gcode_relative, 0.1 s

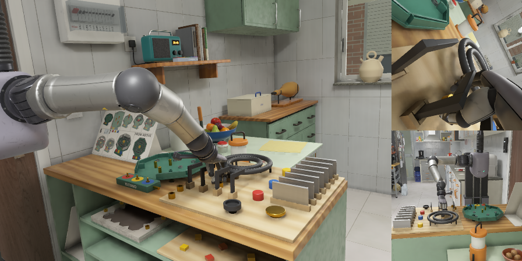R 499 -357 28, 8 -11 -99, 99 16 6, 33, tips 12 17 104, 20 62 105, 5 62 105, -9 34 55. Base. Camera -231 -916 390, 74 65 -20, 65 -76 -8

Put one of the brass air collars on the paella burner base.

G91 G1 X0.0 Y0.0 Z0.0 A0.0 B0.0 C0.0 S32.8
